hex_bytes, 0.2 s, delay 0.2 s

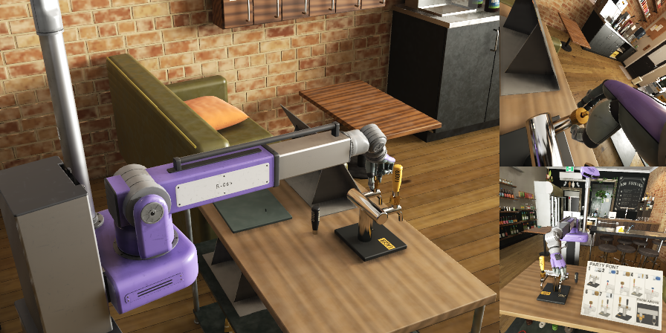R 364 925 1650, 0 100 -1, 46 1 89, 35, tips 15 23 122, 23 72 123, 7 72 123, -9 31 76, -18 33 67. Base. Camera 1886, -2 46 89, 100 4 0

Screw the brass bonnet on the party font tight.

8018038008017F7544BD48008138008007E68008007DC800800800800800800800800800800
